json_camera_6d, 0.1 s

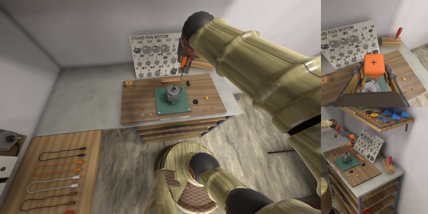R 131 -251 551, 12 -19 97, 98 16 -9, 41. Camera 677, 0 -47 -88
{"arm": {"position": [0.131, -0.251, 0.551], "rotation": [0.143, -0.967, -0.210, 0.983, 0.164, -0.087], "gripper": 0.041}}

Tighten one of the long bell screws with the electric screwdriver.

{"arm": {"position": [0.116, -0.230, 0.543], "rotation": [0.136, -0.970, -0.201, 0.984, 0.156, -0.085], "gripper": 0.030}}
